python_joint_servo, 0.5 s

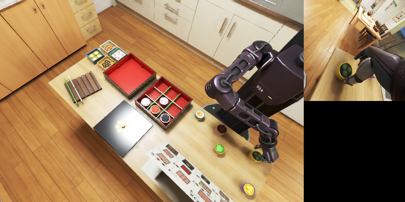R joints 92 -2 -102 112 67 -46 35, 295 217 74, 0 -1 -100, 3 100 -1, 43, tips 13 2 105, 13 77 105, 5 37 62, -8 34 55, -17 33 50. Torso joints 590. Base. Camera 824 19 879, -27 -38 -89, -83 56 2
arm.servo_j([1.614, -0.030, -1.782, 1.947, 1.171, -0.798, 0.618])
arm.gripper.move(0.043)
arm.move_thumb(0.013, 0.002, 0.105)
arm.move_index(0.013, 0.077, 0.105)
arm.move_middle(0.005, 0.037, 0.062)
arm.move_ring(-0.008, 0.034, 0.055)
arm.move_little(-0.017, 0.033, 0.050)
torso.move(0.590)
base.move(0.000, 0.000, 0.000)

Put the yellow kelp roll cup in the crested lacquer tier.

arm.servo_j([1.470, -0.023, -1.813, 1.911, 1.043, -0.809, 0.584])
arm.move_thumb(0.013, 0.001, 0.105)
arm.move_index(0.013, 0.077, 0.106)
arm.move_ring(-0.009, 0.034, 0.055)
torso.move(0.592)
